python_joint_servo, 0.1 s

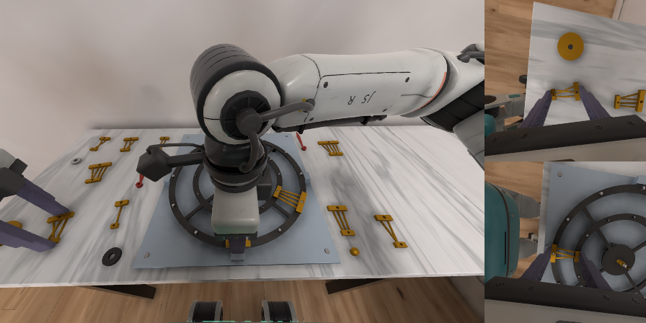R joints 102 11 -82 118 -75 94 17, 279 8 43, 1 0 -100, 100 2 1, 67. L joints 133 97 -117 129 -83 106 -35, 290 405 15, 0 0 -100, 94 35 0, 67. Torso joints 208. Base. Head 0 46. Camera 151 0 358, 70 0 -72, 0 -100 0
right.servo_j([1.775, 0.200, -1.429, 2.058, -1.315, 1.633, 0.289])
right.gripper.move(0.067)
left.servo_j([2.326, 1.693, -2.044, 2.256, -1.457, 1.842, -0.617])
left.gripper.move(0.067)
torso.move(0.208)
base.move(0.000, 0.000, 0.000)
head.move(-0.001, 0.800)

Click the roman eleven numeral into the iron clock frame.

right.gripper.move(0.082)
left.servo_j([2.325, 1.693, -2.045, 2.256, -1.457, 1.841, -0.617])
left.gripper.move(0.057)
head.move(-0.002, 0.800)
